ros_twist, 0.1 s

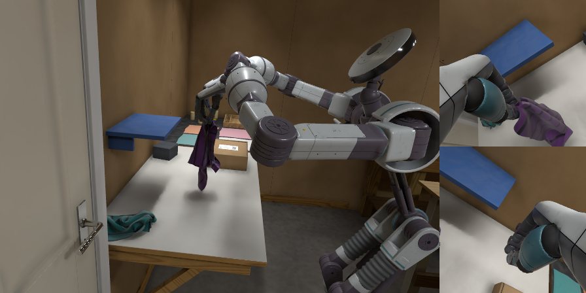R 755 -283 1206, 0 0 -100, 100 0 0, 0, tips 20 52 152, 31 66 154, 6 64 154. L 754 -47 1201, 0 1 -100, -100 0 0, 0, tips 18 -50 154, 25 -67 156, 6 -64 154. Base. Camera 635 1225 1509, 4 -95 -32, -100 -7 7

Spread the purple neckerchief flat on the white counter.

right_twist: {linear: {x: 0.000, y: 0.000, z: 0.000}, angular: {x: 0.00, y: 0.00, z: 0.00}}
right_gripper: {position: 0.000}
right_thumb: {thumb_x: 0.000, thumb_y: 0.000, thumb_z: 0.000}
right_index: {index_x: 0.000, index_y: 0.000, index_z: 0.000}
right_middle: {middle_x: 0.000, middle_y: 0.000, middle_z: 0.000}
left_twist: {linear: {x: 0.000, y: 0.000, z: 0.000}, angular: {x: 0.00, y: 0.00, z: 0.00}}
left_gripper: {position: 0.000}
left_thumb: {thumb_x: 0.000, thumb_y: 0.000, thumb_z: 0.000}
left_index: {index_x: 0.000, index_y: 0.000, index_z: 0.000}
left_middle: {middle_x: 0.000, middle_y: 0.000, middle_z: 0.000}
cmd_vel: {linear: {x: 0.000, y: 0.000}, angular: {z: 0.00}}
